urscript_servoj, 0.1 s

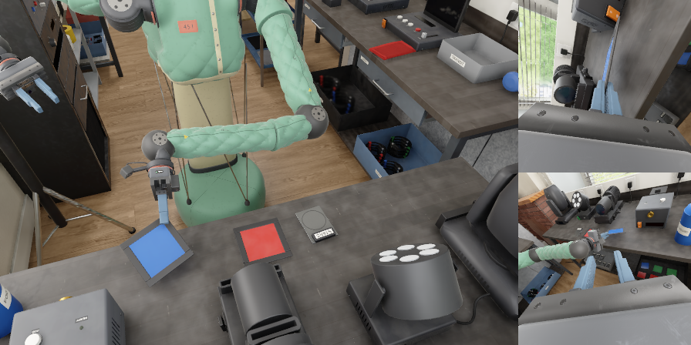R joints 43 121 -51 138 -6 12 -71, 533 -465 286, 76 53 -38, 54 -83 -10, 34. L joints 60 6 -76 98 -6 -84 -10, 821 -251 80, 93 -11 -36, -36 -7 -93, 3. Torso joints 673. Camera 1395 -176 788, -67 20 -72, 30 95 -2
servoj([0.7498, 2.1069, -0.8955, 2.4063, -0.0964, 0.2054, -1.2358]) # right
rq_move(176) # right
servoj([1.0537, 0.1044, -1.3263, 1.7091, -0.0999, -1.4583, -0.1756]) # left
rq_move(248) # left
set_torso([0.673])

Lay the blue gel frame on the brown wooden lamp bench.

servoj([0.7512, 2.1043, -0.9000, 2.4070, -0.0978, 0.2029, -1.2385]) # right
servoj([1.0419, 0.0440, -1.4255, 1.6503, -0.3042, -1.5247, -0.0988]) # left
rq_move(255) # left
set_torso([0.675])
